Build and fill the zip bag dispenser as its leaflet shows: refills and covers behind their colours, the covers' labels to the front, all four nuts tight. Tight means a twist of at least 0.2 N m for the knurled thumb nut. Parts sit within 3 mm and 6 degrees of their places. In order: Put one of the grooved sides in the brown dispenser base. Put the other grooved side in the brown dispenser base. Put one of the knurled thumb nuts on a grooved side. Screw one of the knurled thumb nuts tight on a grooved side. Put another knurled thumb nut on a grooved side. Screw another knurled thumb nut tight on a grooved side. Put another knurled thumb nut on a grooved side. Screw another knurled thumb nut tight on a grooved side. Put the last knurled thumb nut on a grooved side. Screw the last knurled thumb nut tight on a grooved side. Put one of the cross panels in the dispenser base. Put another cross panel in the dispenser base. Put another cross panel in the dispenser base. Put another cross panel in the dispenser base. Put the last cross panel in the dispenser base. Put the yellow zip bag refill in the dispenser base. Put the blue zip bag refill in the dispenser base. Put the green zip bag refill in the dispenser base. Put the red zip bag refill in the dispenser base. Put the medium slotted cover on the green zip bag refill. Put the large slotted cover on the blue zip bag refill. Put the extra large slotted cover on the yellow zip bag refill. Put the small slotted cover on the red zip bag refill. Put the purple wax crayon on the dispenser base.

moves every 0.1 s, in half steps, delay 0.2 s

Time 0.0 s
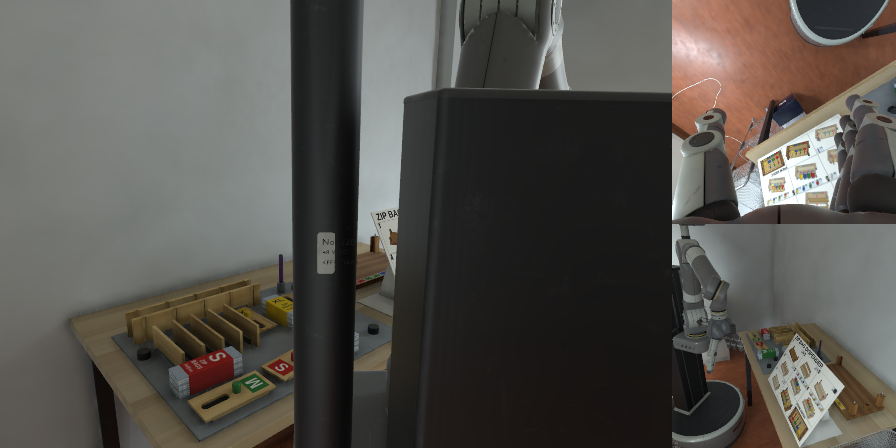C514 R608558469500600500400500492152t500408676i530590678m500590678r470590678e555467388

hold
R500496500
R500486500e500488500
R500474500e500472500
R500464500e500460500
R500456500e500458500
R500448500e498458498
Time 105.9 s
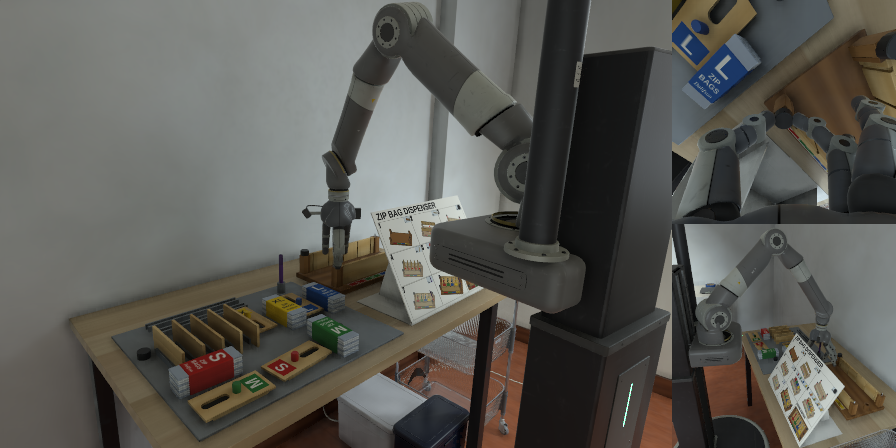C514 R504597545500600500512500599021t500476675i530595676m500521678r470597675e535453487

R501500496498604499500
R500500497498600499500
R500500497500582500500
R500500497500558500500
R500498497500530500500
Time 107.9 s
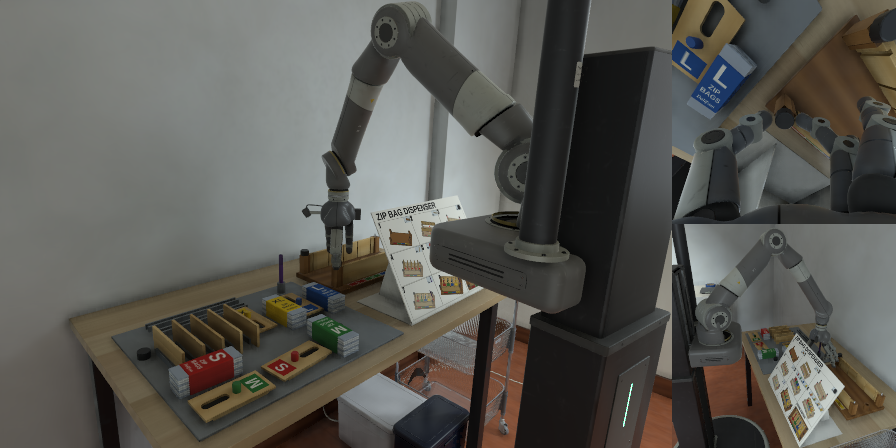C514 R505596545500600501486499599032t500471676i530610668m500527678r470609669e538452489

R500498500498392499500i500505496r500511492
R500498500500394500500i500508493r500507495
R500500500500394500500i500505496r500503498
R500500500500394500500i500503497
R500500500500394500500
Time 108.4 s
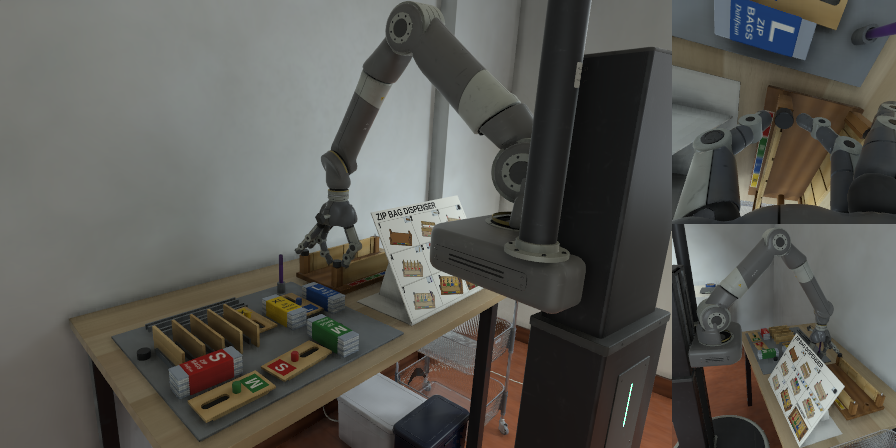C514 R504596544500600500408500538033t500471676i530624658m500527678r470624657e546451498

R501500498500394500500r500501499
R501500498500394500500
R500500500498392499500
R500500500498392499500e523506526
R500500500500394500500r500502498
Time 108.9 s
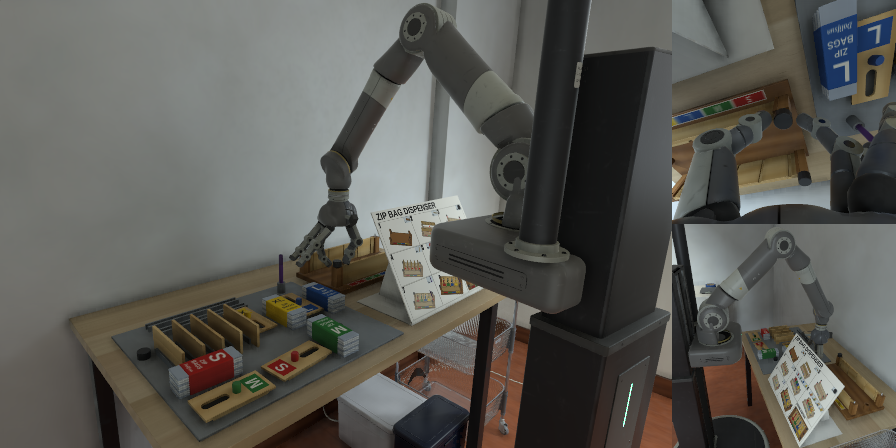C514 R505596544500600500420500440033t500471676i530624657m500527678r470623658e554451506

R502500501500394500500
R502500501500398500500
R500500500499418502500
R500500500500442500500
R500500500500470500500
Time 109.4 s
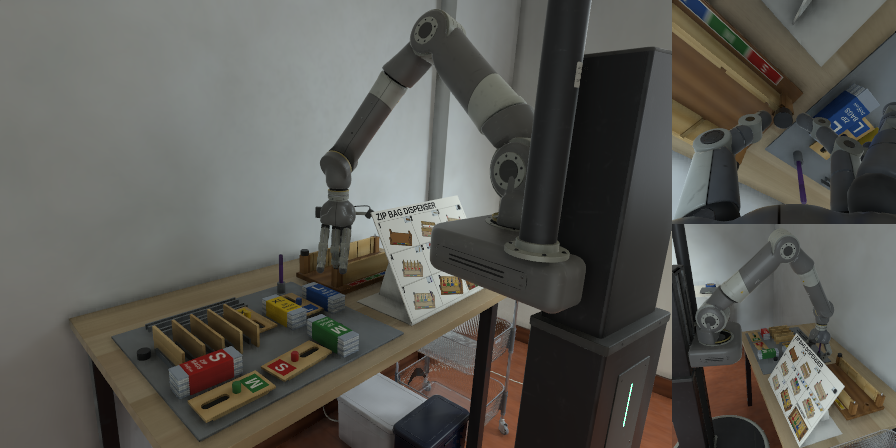C514 R505596544500600500503500400033t500471676i530624657m500527678r470623659e561453513

hold
R500500500500500500500
hold
Rt500503500m500495500r500502498
Rt500504500
R500500500500502500500t500504500m500495500
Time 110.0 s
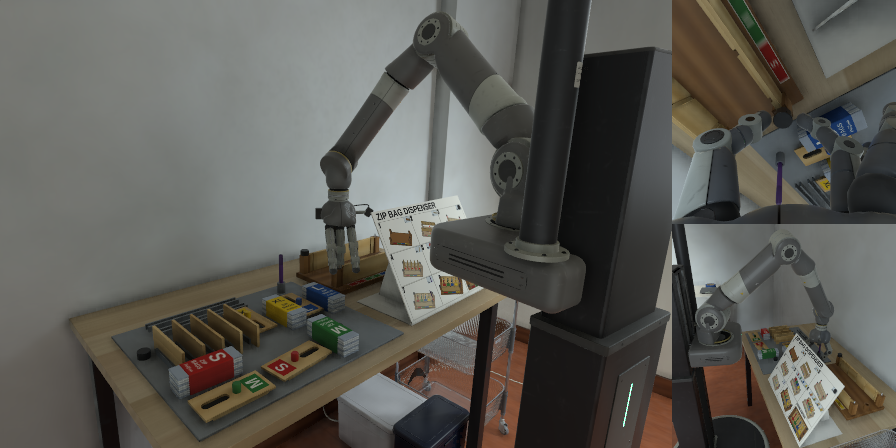C514 R505596544500600500517500401033t500471676i530624657m500527678r470623659e562453514

R498500499500504500500t500504501m500495500
R498500499500508500500t500499500m500495500
R500500500500530500500m500494500
R500500500500556500500t500504499i500499501m500495498r500502498
R500500500500580500500t500508498i500494505m500492496r500499501
